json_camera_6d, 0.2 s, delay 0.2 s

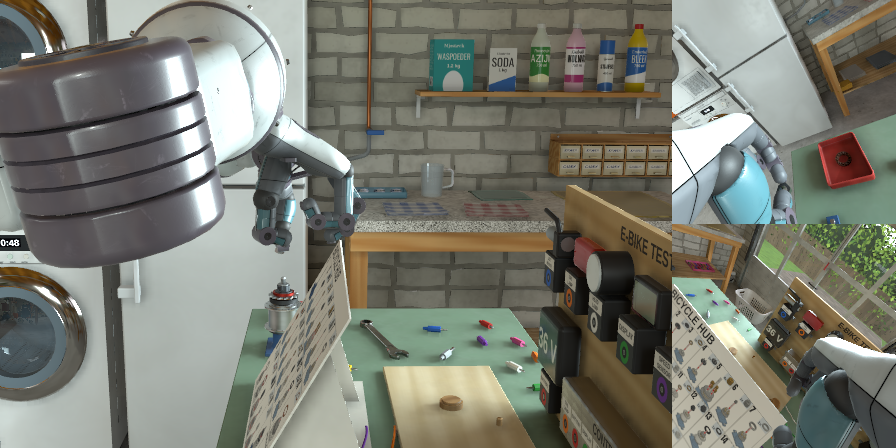R -33 27 990, -1 98 20, 93 -7 37, 25, tips 24 26 133, 25 90 135, 9 54 93. L -117 53 1632, -1 98 21, 29 20 -93, 3, tips 24 -40 134, 27 -71 136, 9 -55 78. Base. Camera 584, 1 -98 -21
{"right": {"position": [-0.033, 0.027, 0.990], "rotation": [-0.379, -0.192, 0.905, 0.925, -0.069, 0.373], "gripper": 0.025, "thumb": [0.024, 0.026, 0.133], "index": [0.025, 0.090, 0.135], "middle": [0.009, 0.054, 0.093]}, "left": {"position": [-0.117, 0.053, 1.632], "rotation": [0.957, -0.056, 0.285, 0.291, 0.204, -0.935], "gripper": 0.003, "thumb": [0.024, -0.040, 0.134], "index": [0.027, -0.071, 0.136], "middle": [0.009, -0.055, 0.078]}, "base": [0.000, 0.000, 0.000]}

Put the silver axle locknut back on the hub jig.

{"right": {"position": [-0.034, 0.027, 0.990], "rotation": [-0.379, -0.192, 0.905, 0.925, -0.070, 0.373], "gripper": 0.025, "thumb": [0.024, 0.026, 0.133], "index": [0.025, 0.089, 0.136], "middle": [0.009, 0.054, 0.093]}, "left": {"position": [-0.106, 0.087, 1.583], "rotation": [0.931, -0.062, 0.359, 0.364, 0.193, -0.911], "gripper": 0.000, "thumb": [0.025, -0.050, 0.130], "index": [0.028, -0.063, 0.132], "middle": [0.009, -0.055, 0.078]}, "base": [0.000, 0.000, 0.000]}
